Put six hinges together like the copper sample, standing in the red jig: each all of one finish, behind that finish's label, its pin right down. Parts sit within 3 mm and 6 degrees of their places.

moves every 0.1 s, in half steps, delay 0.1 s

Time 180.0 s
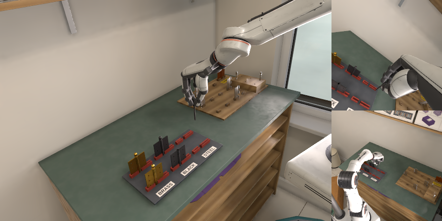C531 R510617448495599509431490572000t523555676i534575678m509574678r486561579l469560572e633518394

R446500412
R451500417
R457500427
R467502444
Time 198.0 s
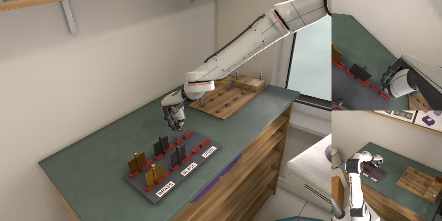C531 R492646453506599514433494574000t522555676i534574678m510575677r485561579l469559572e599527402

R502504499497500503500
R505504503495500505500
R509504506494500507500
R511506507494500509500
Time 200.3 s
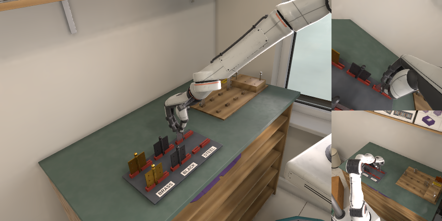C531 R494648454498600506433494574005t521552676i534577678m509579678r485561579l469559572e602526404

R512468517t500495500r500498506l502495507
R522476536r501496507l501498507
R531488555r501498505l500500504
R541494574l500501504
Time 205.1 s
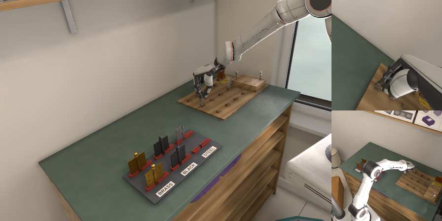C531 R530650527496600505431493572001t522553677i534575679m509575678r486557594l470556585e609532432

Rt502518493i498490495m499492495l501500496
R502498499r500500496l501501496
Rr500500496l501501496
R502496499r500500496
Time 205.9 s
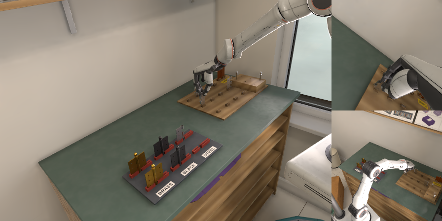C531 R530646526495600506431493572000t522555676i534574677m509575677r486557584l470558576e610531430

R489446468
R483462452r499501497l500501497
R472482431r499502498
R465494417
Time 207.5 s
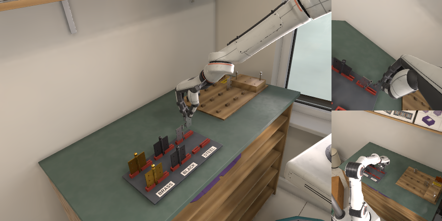C531 R505640466496600507431493572000t522555676i533574678m509574677r486561579l469559572e613522404

R501518494
R502510499
hold
Ri498490496m499494497
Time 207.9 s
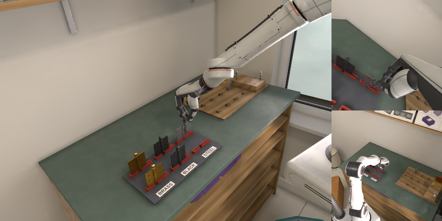C531 R505644465496600506431493572000t522555676i533574678m509574677r486561579l469559572e611523405

hold
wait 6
R504498501
hold
hold
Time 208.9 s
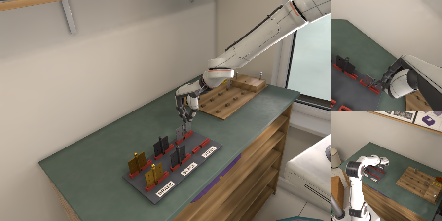C531 R505644465496600506431493572000t521555676i533574678m509575677r486561579l469559572e611523405

hold
R504500499
R502504499498502501500
R502508500495504503500
R502510500
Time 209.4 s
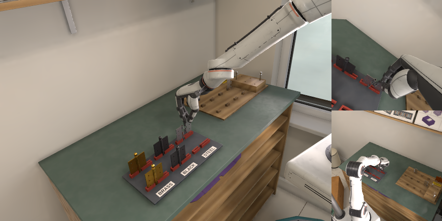C531 R505645465496600505432493573000t521555676i533574678m509575677r486561579l469559572e611523405

R502510499
R502508499
R502506500
R502508500
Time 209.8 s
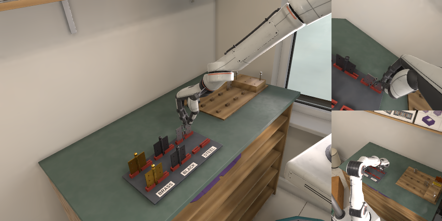C531 R505648465495600504432494573000t521555676i533574678m509575677r486561579l469559572e609523406

R504510499
R504510499
R502508500
R502504500
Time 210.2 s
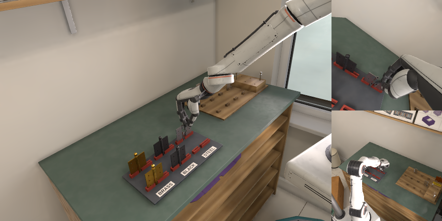C531 R505650465495600504432494573000t521555676i533574678m509575677r486561579l469559572e608524406

R504498499
hold
hold
R502498500t501516494i498489495m500494498
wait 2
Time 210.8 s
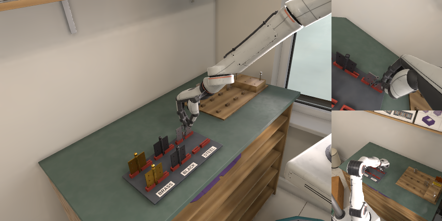C531 R505650465495600504432494573000t521555676i533573677m509575677r486561579l469559572e608524407

R502498499
R501498496
R499498496
R496496493
R494498492
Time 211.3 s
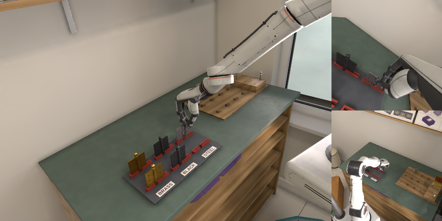C531 R505650465495600504432494573000t521555676i534573677m509574677r486561579l469559572e608524406

R494498492
R496498493
R496498493
R494498492
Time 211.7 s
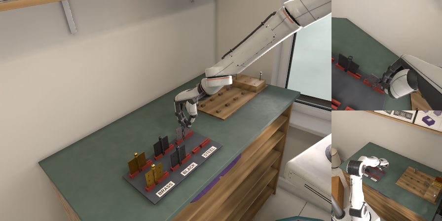C531 R503650463495600504432494573000t521555675i534573677m509574677r486561579l469559572e607524406

R496498493
hold
hold
hold
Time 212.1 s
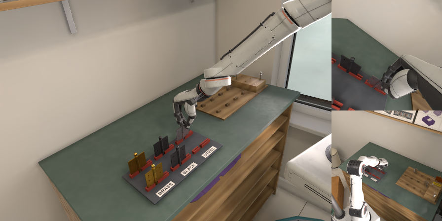C531 R502650462495600504432494573000t521555676i534573677m509574677r486561579l469559572e606524406

Rt501508498i498495498m500497499
R502500499t500499500i500499500m500499500
Ri500501500m500501500
Rt500499500i500502500m500502500
Rt500499500i500503500m500503500
R502496500t500498500i500503500m500503500
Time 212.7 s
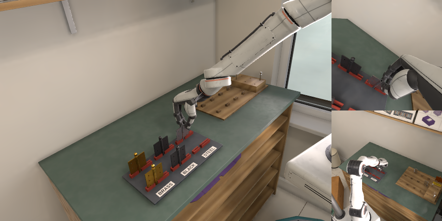C531 R502650462495600504432494573002t521553676i533575677m509576678r486561579l469559572e606524406

R504484501t500490500i500512500m500511500r500498505l501498504
R504470501t500491500m500511500l500498504
R508464508t500495500r500498510l501497508
R516468518t500499501r500498507l500499505
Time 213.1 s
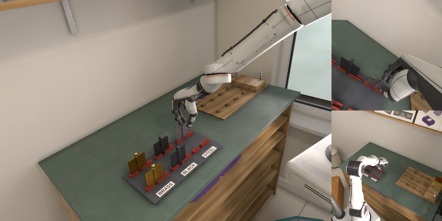C531 R502646462495600504432494573021t521544676i533586677m509587678r486559584l469557576e608524405

R531478539i500501501r500500505l501500505
R547488557r500500503l501500502
R558492572r500500503l501500502
R564490582l500500502
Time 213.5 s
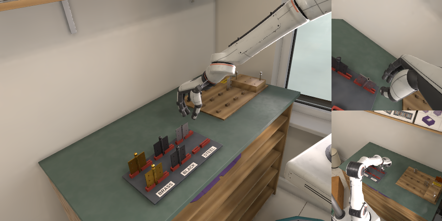C531 R509643472495600504432494573023t521544677i534588678m509588678r486558591l470556582e613522406

R564490582r500499502l500500502
R564490580l500499502
R561490575r500500501
R558490572502500499500
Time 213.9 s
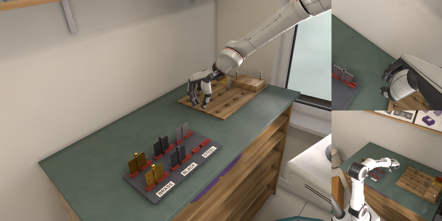C531 R522641490495600503432494573023t521544677i534588678m509588678r486557593l469556584e617522409

R558492572l501500500
R561492575
R563490578
R566490583
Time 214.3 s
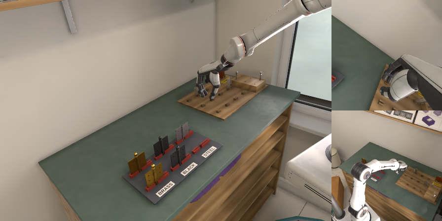C531 R535639507495600503432494573023t521544677i534588678m509588678r486557594l470556584e619523414

R568492583502498499500
R568492583
R568490583
R568490583
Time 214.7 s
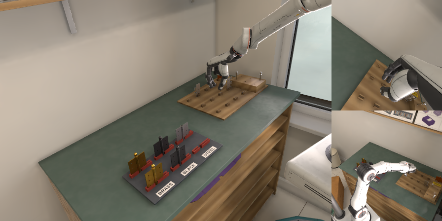C531 R548637526495600504431494572023t521544677i534588678m509589678r486557594l470556584e620525422

R566490583
R568490583502500500500
R568490583
R568490583
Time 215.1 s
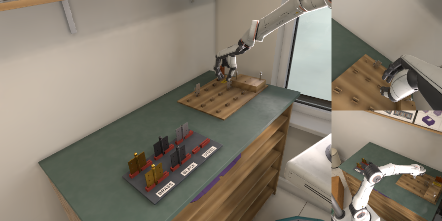C531 R563636545495600504431494572023t521544677i534588678m509589678r486557594l470556584e622528432

R566490583
R566490583502500499500
R564490582
R558492574
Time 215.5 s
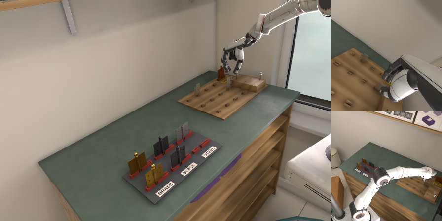C531 R577634564495600504431494572023t521544677i534588678m509589678r486557594l470556584e625535444

R550494562
R540498547
R527506532
R516516518
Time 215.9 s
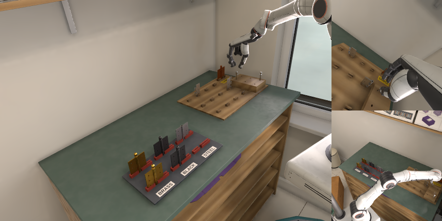C531 R587634577495600504431494572023t521544677i534588678m509589678r486557594l470556584e628543455

R508520508
R503516503
R500510498
hold
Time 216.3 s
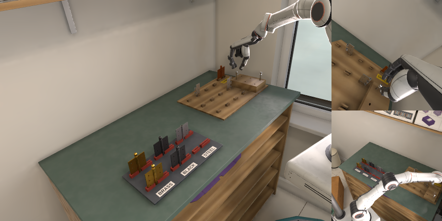C531 R588638580495600504431493572023t521544677i534588678m509589678r486557594l470556584e629546458

hold
hold
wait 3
R499498498
R497498497
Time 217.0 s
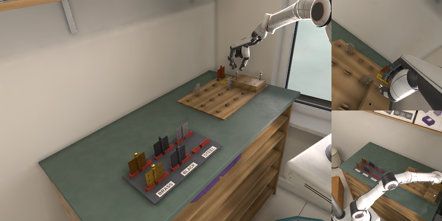C531 R588638579495600505431493572023t521544677i534588678m509589678r486557594l470556584e629546457

hold
hold
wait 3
R503510497502500500500t500506500i500494500m500495501
R503520495m500495501
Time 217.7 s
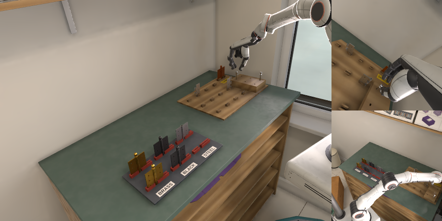C531 R588638579495600505431493572023t521544677i534588678m509589678r486557594l470556584e629546457

R503526495t500506500i500493500m500495500
R501526496t500506499i500493499m500493499
R500520498t500505500i500493500
R500510498t500505500i500494500m500494500
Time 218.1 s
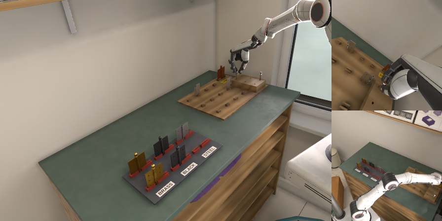C531 R588644579495600505431493572009t521551677i534580678m509582678r486557594l470556584e629547458

Rt500504500i500500499m499500500
R501500496t501504498i499497498m499498499r500500499
Rt501509496i499495497m499495497r500500496l500500497
Rt502513495i498492498m500492497l501500496
